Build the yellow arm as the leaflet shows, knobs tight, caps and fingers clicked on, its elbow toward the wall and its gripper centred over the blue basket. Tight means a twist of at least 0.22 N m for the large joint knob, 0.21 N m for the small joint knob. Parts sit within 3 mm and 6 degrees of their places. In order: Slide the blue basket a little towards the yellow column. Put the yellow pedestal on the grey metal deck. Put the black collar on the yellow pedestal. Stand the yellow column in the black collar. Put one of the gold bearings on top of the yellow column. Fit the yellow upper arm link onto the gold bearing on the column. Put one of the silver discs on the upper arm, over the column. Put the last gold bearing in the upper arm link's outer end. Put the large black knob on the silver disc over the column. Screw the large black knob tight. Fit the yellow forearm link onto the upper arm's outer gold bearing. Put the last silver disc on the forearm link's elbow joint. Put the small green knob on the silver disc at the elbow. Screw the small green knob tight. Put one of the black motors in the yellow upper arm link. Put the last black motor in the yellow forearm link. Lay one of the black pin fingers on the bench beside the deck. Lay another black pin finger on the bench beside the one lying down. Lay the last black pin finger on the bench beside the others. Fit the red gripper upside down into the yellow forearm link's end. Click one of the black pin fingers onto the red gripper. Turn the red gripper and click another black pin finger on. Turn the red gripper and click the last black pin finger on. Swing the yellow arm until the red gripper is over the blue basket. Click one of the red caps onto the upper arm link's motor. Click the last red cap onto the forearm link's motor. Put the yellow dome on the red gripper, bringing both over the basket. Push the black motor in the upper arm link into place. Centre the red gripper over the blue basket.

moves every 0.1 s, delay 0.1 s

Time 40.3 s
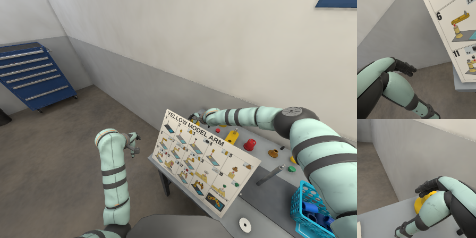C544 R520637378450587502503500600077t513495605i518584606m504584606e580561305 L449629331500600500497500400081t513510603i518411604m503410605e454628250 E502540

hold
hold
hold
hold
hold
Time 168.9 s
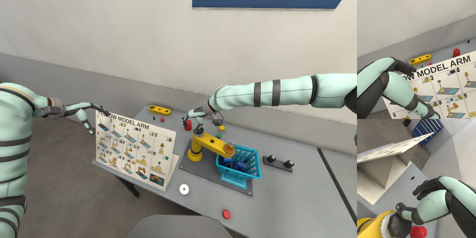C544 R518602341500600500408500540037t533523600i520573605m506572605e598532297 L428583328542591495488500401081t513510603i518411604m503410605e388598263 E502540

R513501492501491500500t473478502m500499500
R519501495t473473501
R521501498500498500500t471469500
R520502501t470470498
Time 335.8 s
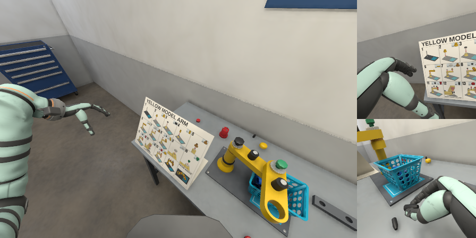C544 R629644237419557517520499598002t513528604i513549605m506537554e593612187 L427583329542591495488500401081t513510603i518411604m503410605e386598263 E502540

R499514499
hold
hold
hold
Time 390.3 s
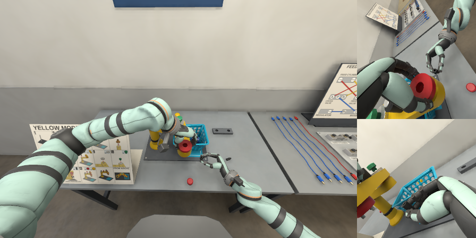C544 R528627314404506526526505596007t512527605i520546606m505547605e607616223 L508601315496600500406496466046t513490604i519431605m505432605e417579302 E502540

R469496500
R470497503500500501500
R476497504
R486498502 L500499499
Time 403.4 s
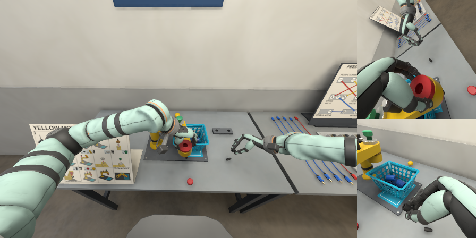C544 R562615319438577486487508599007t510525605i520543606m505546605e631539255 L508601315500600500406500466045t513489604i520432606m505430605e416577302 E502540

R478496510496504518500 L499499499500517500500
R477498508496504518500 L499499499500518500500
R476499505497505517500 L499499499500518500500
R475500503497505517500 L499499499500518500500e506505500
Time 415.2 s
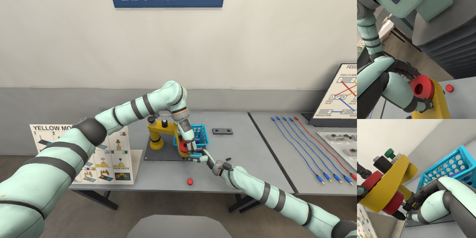C544 R513623317400502501501515599006t509527605i520545605m504547605e612608248 L508601315500600501445499583045t513490604i520433605m505431605e433573308 E502540

R499495499
Rt504516495i499494498
hold
hold
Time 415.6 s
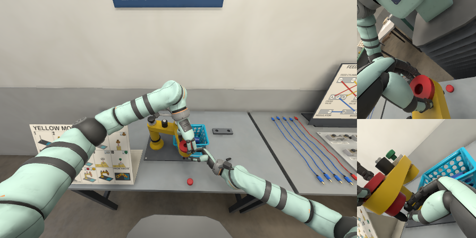C544 R513622317400503501501515599006t508527605i520545605m504548606e613606249 L508601315500600501445500584045t513490604i520433605m505431605e433573308 E502540

R499501499
R500504499
R500505499
R499505499
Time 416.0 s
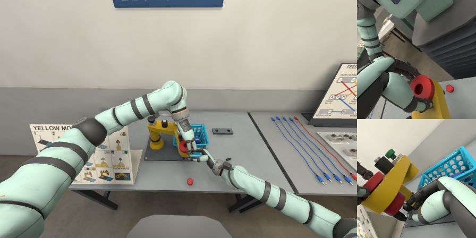C544 R513623317400503501501515599006t508527605i521545606m504548606e613608248 L508601315500600501445499584045t513490604i520433605m505431605e433573308 E502540

R499503499
hold
hold
hold
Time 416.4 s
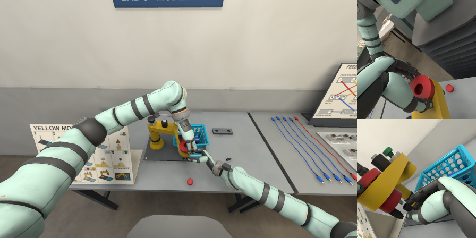C544 R513625317400503501501515599006t509527605i521545606m504548606e612609247 L508601315500600501445499584045t513490604i520433605m505431605e433573308 E502540

R500497499499500499500
R501495498498500499500t504515495m500491495
R502494498498500499500
R501494498498500499500
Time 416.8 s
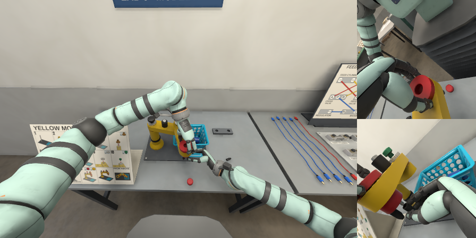C544 R513624316400504501501517599006t509527605i521545606m505547605e613607249 L508601315500600501445499584045t513490604i520433605m505431605e433573308 E502540

R500493499499500499500
R499493499
R500495499
hold
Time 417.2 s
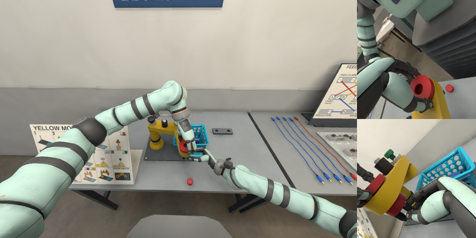C544 R514621316400505501502518598007t510527605i521545606m505547605e616603252 L508601315500600501445499583045t513490604i520433605m505431605e433573308 E502540

hold
hold
R499496499t503521493i497491497m500490495
R499493499t503522492i497491496m500489494
R499493499
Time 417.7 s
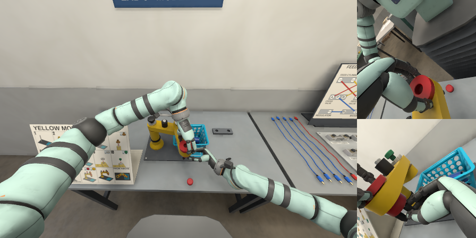C544 R514621316400505501502518598006t509527605i520545606m505547605e616602252 L508601315500600501445499584045t513490604i520433605m505431605e433573308 E502540

R499492499i498491496
R499491499
R498491499t507521492m497487493
R498496498
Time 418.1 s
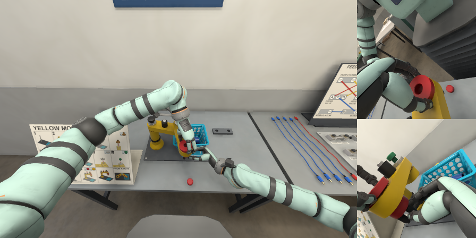C544 R514619316400505501502519598005t505528604i520544605m507547605e617600254 L508601315500600500445500584045t512490604i520433605m505431605e433573308 E502540

R499501498t511521493
R499503499m504490495
R499504499
hold
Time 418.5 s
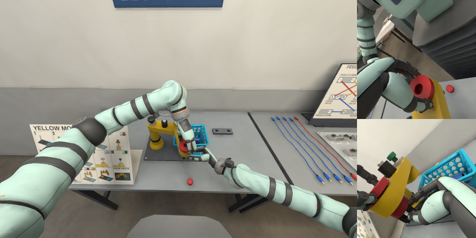C544 R514619316400505501501518598006t507526604i520544605m502546604e617601253 L508601315500600500445500584045t512490604i520433605m505431605e433573308 E502540

R499500499
Rt507523492m498489495
hold
hold
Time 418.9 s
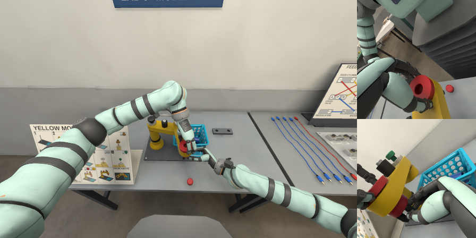C544 R514620316400505501501518598006t509527605i520544605m506546605e616602253 L508601315500600501445499584045t512490604i520433605m505431605e433573308 E502540

R499499499501500500500
R499500500
R500500500502500500500 Lt503472494i498512499
hold
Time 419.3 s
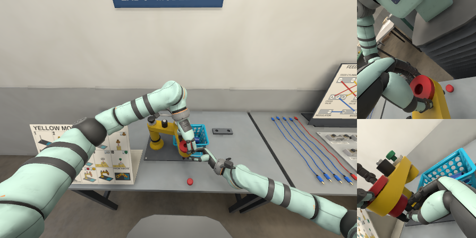C544 R514621316400504501501518598006t509526605i520545605m504546605e616602252 L508601315500600501445499584045t512490604i520433605m505431605e433573308 E502540

R499497499502500499500m501491495
R499495499
R499493499
R499492499t506523492m498489494
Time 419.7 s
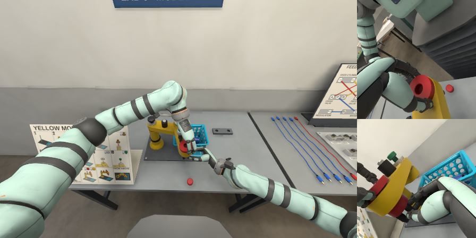C544 R514620316400505501501515599006t509527605i520545605m506546605e616603252 L508601315500600501445499584045t513489604i520432606m505431605e433573308 E502540

R499490499
R499491499
R498496499t510522492m502490495
R498501499
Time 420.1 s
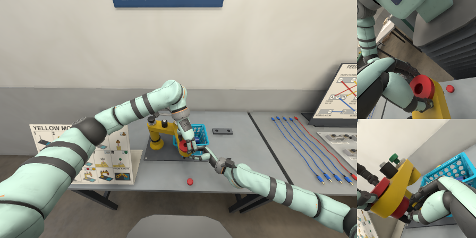C544 R514618316400506501502515599006t506527604i520545605m502547605e617600253 L508601315500600500445500584045t513490604i520432606m505431605e433572308 E502540

R498504499
R499504499m499488494
R499502499
hold
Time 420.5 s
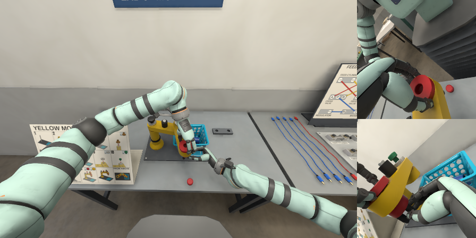C544 R514620316400505500501515599006t509527605i520545605m506547605e616603252 L508601315500600501445499584045t514490605i520432606m505431605e433573308 E502540

R500500499 Lt501471493i498513498m501514497
hold
Rt505517494i498493497m499491495
Rt502506499i499498499m500497499 Lt501471493
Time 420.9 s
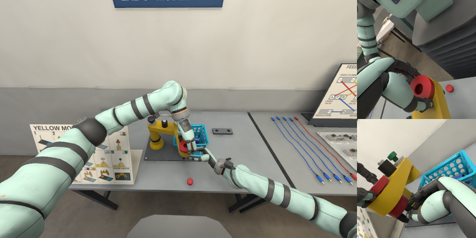C544 R514620316400505501501515599006t509527605i520545605m505547605e616603252 L508601315500600501445499584045t514489604i519432606m506431605e433573308 E502540

Rt500499500i500501500m500501500
Rt500499500i500501500m500502500
Rt500499500i500502500m500502500
Rt500498500i500502500m500502500
Rt501496499i500507500m500505500
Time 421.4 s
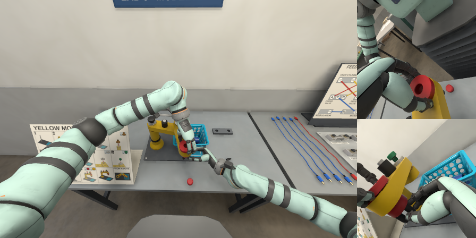C544 R514620316400505501501515599011t509524605i520546606m505549605e616603252 L508601315500600501445499583045t513489604i519432606m506431605e433573308 E502540

Rt502497499i500508500m500506500
Rt503500500
hold
Rt502502500
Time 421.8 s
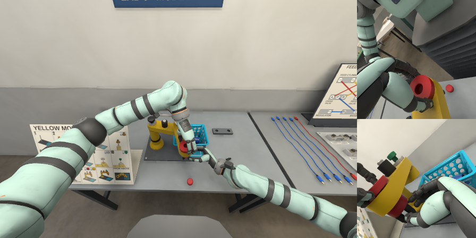C544 R514620316400505501501515599019t510521604i520553605m505554605e616603252 L508601315500600501445499583045t513489604i519432606m506431605e433573308 E502540

hold
R499498499 Lt500472493i499513498m500514497
hold
R501498499 Lt500478496i499510499m500511498
R511498499 Lt500493500i499503500m500504500
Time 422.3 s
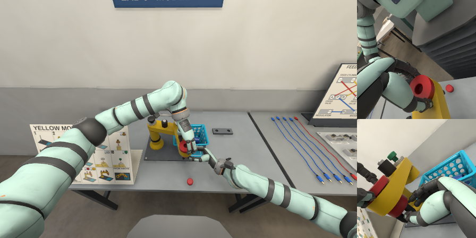C544 R514620316400505501501515599019t512523604i520555605m505555605e616603252 L508601315500600501445499583045t513489604i520432606m506431605e433573308 E502540

R521499499 Lt501501500i499500500m500499500
R524499499 L500499499t501501500i499499500
R523499499t500498500i500503500m500503500 Lt501502500i500498500m500498500
R523499502500498497500 L500500500t500502500i500498500m500498500
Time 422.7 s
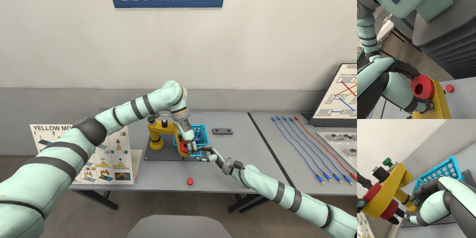C544 R522620316400505501501515599019t513523604i520555605m505555605e618602245 L508601315500600501445499584049t513491604i519431606m506429606e433573308 E502540

R522500505501497493500t500498500m500502500 L500498500t500507500i500495500m500495500
R521503506502495489500 L500491500t499512500i500491500m500491500
R520505505502493486500 L499485499500497500500i500493500m500494500
R518505505502492484500 L499488499500484500500t499503500m500498500e489502498
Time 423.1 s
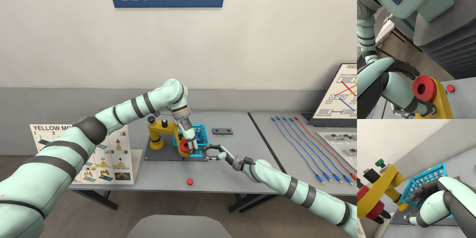C544 R533622318402518494497513599024t512521604i520558606m505558605e623596244 L509599315500600501445499583065t513500605i519423606m506422606e433572308 E502540

R517505504503492483500 L499495499500469500500
R515504504503492483500 L498499499500463499500t500497500
R514504503504492483500 L498499498500462499500
R515504504504493484500 L498498498500462499500
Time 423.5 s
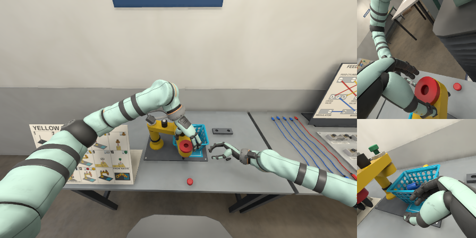C544 R541626320411542484488511599024t512521604i520558606m505558605e628581252 L508597315499600501413499550066t513500605i519421606m506421606e426573306 E502540

R514504504504493484500 L499498498500462499500e481503493
R513504504504493483500 L500499499500462500500
R513504504505493483500 L500499499500462500500
R513504504505493484500 L499499499500462499500e494493500
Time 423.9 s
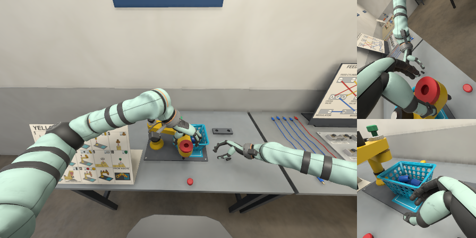C544 R548629322426564479480509598024t512521604i520558606m505558605e630570258 L509597315499600500400499493066t513500605i519421606m506421606e417574304 E502540

R512504504505493484500 L499499499500462499500
R512504504506493484500e496482513 L499498498500462500500
R512504505507493484500 L499498499500462500500e513486507
R512504505507493484500 L500498499500462500500
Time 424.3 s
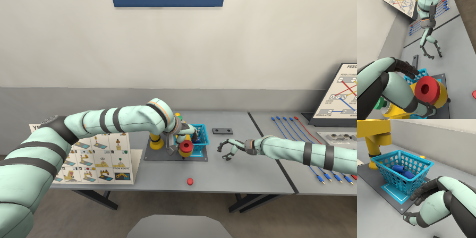C544 R555632324446581479471506596024t512521604i520558606m505558605e629561263 L508597315499600500421499439066t513500605i519421606m506421606e417568305 E502540

R512505505507493484500 L500499499500464500500
R512506505507494484500 L499503498500478500500
R512507505508494484500 L499507499500492500500
R512507505508494485500 L499508499
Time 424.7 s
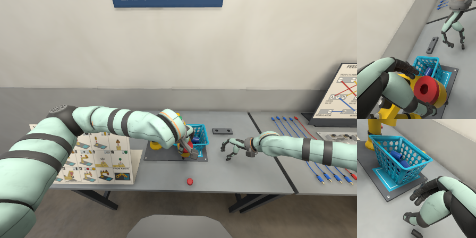C544 R561636327469594484463504593024t512521604i520558606m505558605e628558266 L508599315500600500452499412066t513500605i519421606m506421606e423561308 E502540

R513508505508494485500 L498507499t500498500i501501500m500502500
R514511505509494485500 Lt500492500i501506500m500508500
R515513505509495486500 L499500498t500489500i500510500m500512500
R513515504507496489500 L500500498t500489500i500510500m500512500
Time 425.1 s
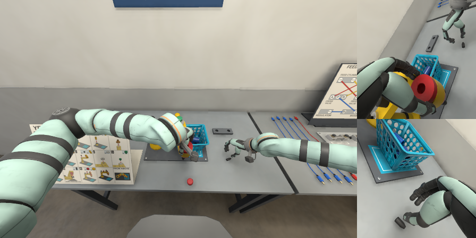C544 R569641330492600495455501589024t512521604i520558606m505558605e628560266 L509601315500600500453500412057t513495605i520425606m506425606e424564308 E502540

R508516503504497493500 Lt500497500i500509500m500505500
R504510501502499497500 Lt500495499i500499499m500502499
Lt501480497i499505499m499508498
Lt503467492i499511498m499514496
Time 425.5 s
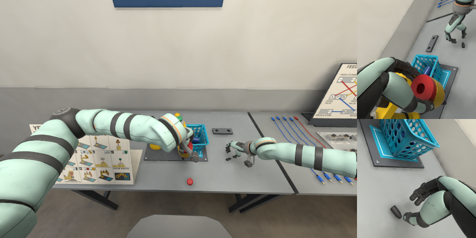C544 R572647332500600500452500588024t512521604i520558606m505558605e627565266 L509601315499600500453500412049t513493605i520431606m506431605e424564308 E502540

Lt503466491i499515498m499517495
Lt503465490i498518497m500521495
Li498518497
hold
Lt503466490i498516497m500519495
Lt502469492i499514498m500517496
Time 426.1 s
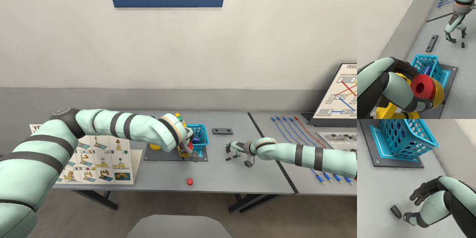C544 R572647332500600500452500588024t512521604i520558606m505558605e627565266 L509601315499600500453499412045t513490605i520431605m505431605e424564308 E502540

Lt502471493i499513498m500516496
Lt502473494i499512499m500515497
Lt502475495i498511499m500514497
R499499499 Lt501476495i498510499
R499503498500503500500 Lt501477495
R499507498500506500500 Lt501476495i499511499
R499508498500507500500 Lt501474495i499512499m500515497
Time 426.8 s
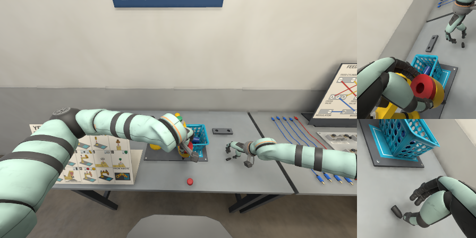C544 R572648331500600500454500589024t512521604i520558606m505558605e627566265 L509601315499600500453499412046t513490604i520431605m505431605e424564308 E502540

R499510497500508500500 Lt502471493i499513498m500516496
R498511497501508500500
R499512498501506500500i500499500
R499513498500504500500
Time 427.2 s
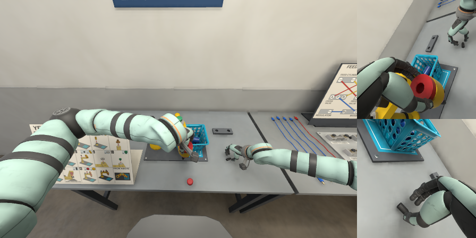C544 R572653331500600500464500593024t512521604i520558606m505558605e627572264 L509601315499600500453499412046t513490604i520432605m506431605e424564308 E502540

R499511499
R499506499
hold
Rt500505500i500495500m500495500
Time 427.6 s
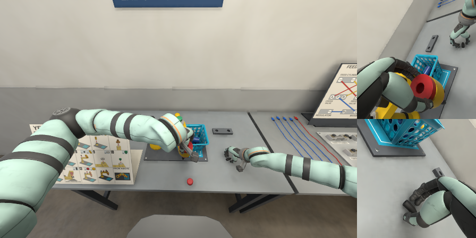C544 R572657331500600500468500595024t512521604i520557605m505557605e625576264 L509601315499600500453499412046t513490604i520432605m506431605e424564308 E502540

hold
Ri500494500m500495500
Rt500505500i500494500m500495500
Rt500505500i500494500m500495500
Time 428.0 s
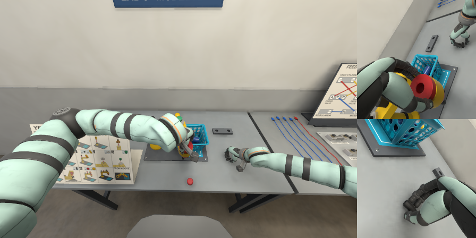C544 R572657331500600500468500595016t512524605i520552606m505552605e626576264 L509601315499600500453499412046t513490604i520432605m506431605e424564309 E502540

Rt500505500i500493500m500495500 Lt501472494
Ri499492499m500495500
Rt501504499i499497499m500499499
Rt501510497i498495498m500497498
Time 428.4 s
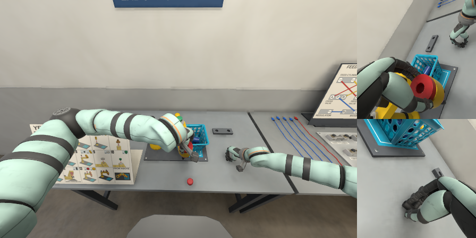C544 R572657331500600500468500595009t512527605i521548607m505548606e626576264 L509601315499600500453499412046t513490604i520432605m506431605e424564308 E502540

Rt502515495i498493497m500495497 Lt502473494i498512499m500515497
R500497498m499494497
R500489498t502515495i498490496m499492496
R500483499
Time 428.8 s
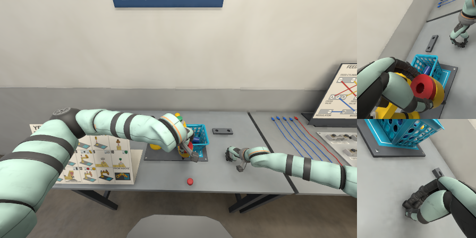C544 R572657331500600500468500595007t512528604i520548606m506548605e626576263 L509601315499600500453499412046t513490604i520431605m506431605e424564308 E502540

R499482499i498491497m500493497
R499486499
R498493499
hold
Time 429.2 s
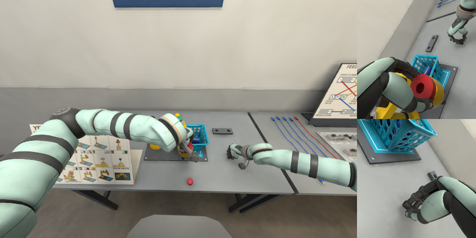C544 R572651330500600500468500595007t512528605i521547606m506548605e627572263 L509601315499600500453499412046t513490604i520431605m506431605e424564308 E502540

hold
hold
R494489498499501503500 L499499499500505500500
R488480497497502507500 L499499499500511500500
R484479497496502512500 L498500499500515500500
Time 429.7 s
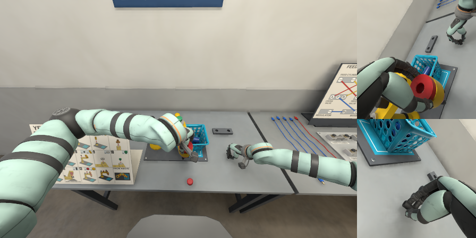C544 R571649330498600499468500595007t512528605i521547606m506548605e627571263 L509601315499600500450500413046t513490604i520431605m506431605e423564308 E502540

R482483497495503516500 L498499499500518499500
R482486498495504517500 L499499499500519499500
R483488497495504517500 L499499499500519500500
R484489497495504518500 L499499499500519500500
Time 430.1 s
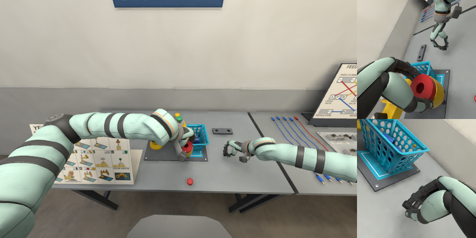C544 R563642329476597493473500596007t512528605i521547606m506548605e628567263 L509601315500600500429500429046t513490604i520431605m506431605e419568306 E502540

R485490497495504518500e500495503 L499499499500519500500e493510495
R485491497495504517500 L499500499500519500500
R485492497496504518500 L499500499500519499500
R485493496496504518500 L499499499500519499500
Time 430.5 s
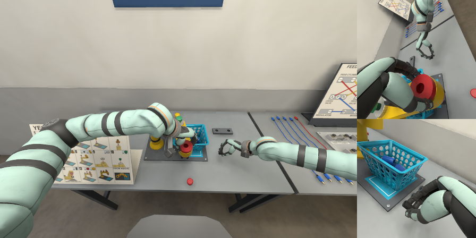C544 R557638328454588489478501598007t512528605i521547606m506548605e628566264 L508601315499600500414499450046t513490604i520431605m506431605e415571304 E502540

R485493495496504518500e498500504 L499499499500519500500
R485493495497504518500e500518493 L499499500500518500500
R484493495497505517500e501538479 L499499500500518500500
R485493493497504518500e499547472 L499500499500519500500
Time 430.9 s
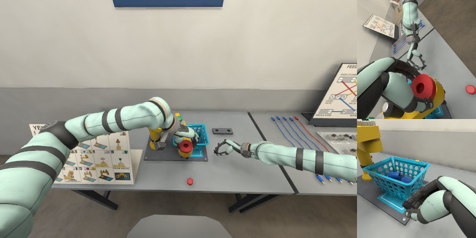C544 R549634327429569488485502599007t512528605i521547606m506548605e628568263 L509601315500600500402500480046t513490604i520431605m506431605e415572303 E502540

R486492492498504518500e495547471 L499500498500519500500
R485492492499504518500e491546471 L499499499500519499500
R484493491498505519500e487545472 L499499499500519499500
R484493491498505519500e484543472 L499500499500519500500
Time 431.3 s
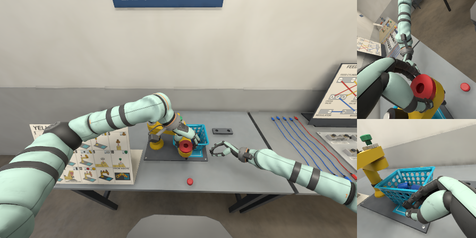C544 R543631325414550490490502599007t512528605i521547606m506548605e626587252 L508601315499600500400499505046t513490604i520431605m506431605e416573304 E502540

R483493491499504518500e480542473 L499499499501519500500t502472493
R482493490500504518500e476541473 L499499499500519500500
R481493489500505519500e472539473 L499500499500519500500
R479493488499505519500e467537473 L499499499500518500500
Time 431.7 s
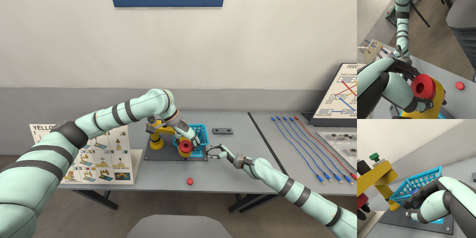C544 R535627321402521496496503600007t512528605i521547606m506548605e618604240 L508601315500600500407500537046t513490604i520431606m506431605e420573305 E502540

R476494487500504517500 L499499499500518500500
R470497490500503511500 L499500499500519500500
R466500494 L499499499500519500500
R468500497500500501500 L500499499500519500500
